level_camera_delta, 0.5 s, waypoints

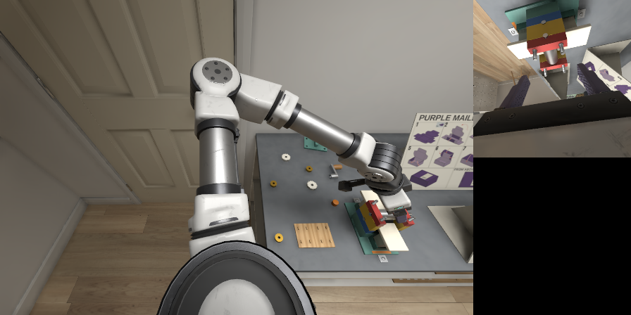R 425 481 242, 61 80 1, -2 1 100, 88. Base. Head 0 50. Camera 670, 0 77 64, 100 0 0

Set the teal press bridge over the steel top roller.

R501500500500499500500 B498425502
